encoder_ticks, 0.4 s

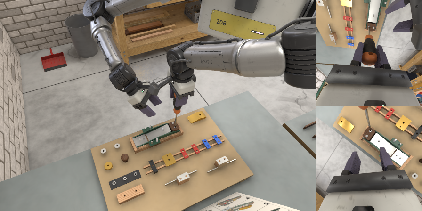R joints 37 62 -69 121 92 -51 -59, 337 -187 138, -13 66 -74, 98 18 -1, 52. L joints 104 -4 -117 113 93 -58 -104, 329 -90 240, 0 -1 -100, -60 -80 1, 31. Torso joints 463. Base. Camera 807 115 808, -56 -33 -76, -52 86 0
2465,2759,1259,3423,3097,1466,1374,52,3234,2007,715,3331,3105,1384,860,31,463,0,0,2048

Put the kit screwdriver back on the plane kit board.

2466,2759,1259,3423,3097,1466,1374,52,3243,2012,725,3334,3113,1378,880,0,463,0,0,2048
